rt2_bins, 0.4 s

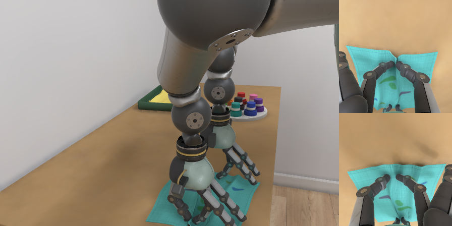R 375 123 19, 2 0 -100, -100 -3 -2, 12, tips 0 -21 146, 23 102 129, 0 8 147, -23 102 129. L 367 316 19, 1 0 -100, 100 3 1, 2, tips 0 9 145, 23 -103 129, 0 -10 147, -23 -103 129. Base. Camera 151 817 443, 43 -84 -33, -89 -45 -4

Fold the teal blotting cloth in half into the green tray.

0 127 129 136 128 128 128 245 128 128 128 128 128 128 128 128 128 128 128 128 128 128 128 128 128 128 255 128 128 128 128 128 128 128 128 128 128 128 128 128 128 128
